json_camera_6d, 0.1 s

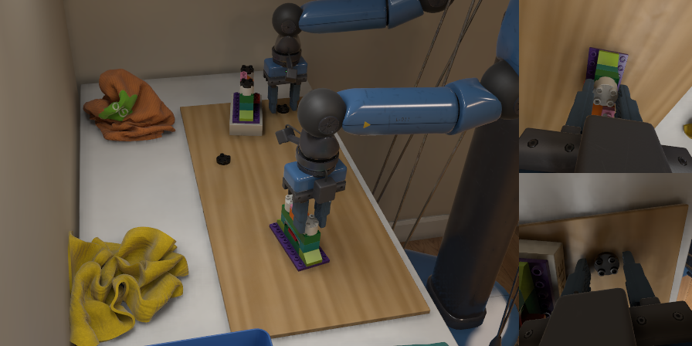R 58 -167 1537, -4 79 61, 96 -14 24, 43. L 88 84 1096, -3 79 61, -92 22 -33, 30. Base. Camera 825, 4 -79 -61
{"right": {"position": [0.058, -0.167, 1.537], "rotation": [-0.280, -0.594, 0.754, 0.959, -0.144, 0.242], "gripper": 0.043}, "left": {"position": [0.088, 0.084, 1.096], "rotation": [0.397, 0.571, -0.719, -0.917, 0.218, -0.334], "gripper": 0.030}, "base": [0.000, 0.000, 0.000]}

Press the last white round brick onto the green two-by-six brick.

{"right": {"position": [0.058, -0.166, 1.538], "rotation": [-0.280, -0.594, 0.754, 0.959, -0.143, 0.243], "gripper": 0.043}, "left": {"position": [0.088, 0.084, 1.095], "rotation": [0.397, 0.572, -0.718, -0.917, 0.218, -0.334], "gripper": 0.000}, "base": [0.000, 0.000, 0.000]}
